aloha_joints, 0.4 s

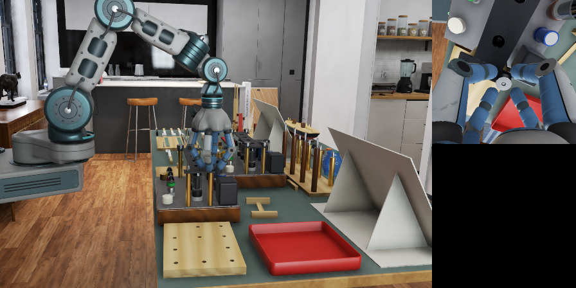R joints 70 -52 18 108 0 54 24, 467 -272 181, 0 0 -100, 74 -67 0, 35, tips 0 -27 158, 27 0 158, 0 27 158, -26 0 157. Torso joints 592. Base. Camera -113 -1197 470, 53 82 -21, 84 -54 2
[1.221, -0.905, 0.320, 1.880, 0.003, 0.942, 0.413, 0.22, 0.000, -0.027, 0.158, 0.027, 0.000, 0.158, 0.000, 0.027, 0.158, -0.026, 0.000, 0.157, 0.592, 0.000, 0.000, 0.000]

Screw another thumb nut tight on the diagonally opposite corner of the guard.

[1.269, -0.965, 0.339, 1.852, 0.001, 0.949, -0.459, 0.22, 0.000, -0.027, 0.157, 0.027, 0.000, 0.158, 0.000, 0.028, 0.157, -0.027, 0.000, 0.157, 0.592, 0.000, 0.000, 0.000]
